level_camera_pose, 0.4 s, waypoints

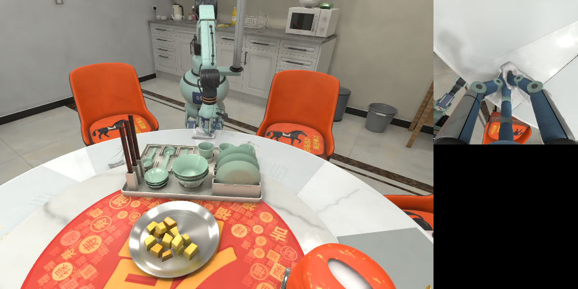R -22 552 966, 0 100 0, -96 0 -29, 1, tips 0 -6 147, 8 6 147, -8 6 148. Base. Camera 569, 1 54 84, 100 -2 0
R494638491500600500404500471001t500500500i500500500m500500500 B500500500

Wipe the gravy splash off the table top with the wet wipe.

R483639493500600500404500471005t500516491i483488489m518488488 B501500500
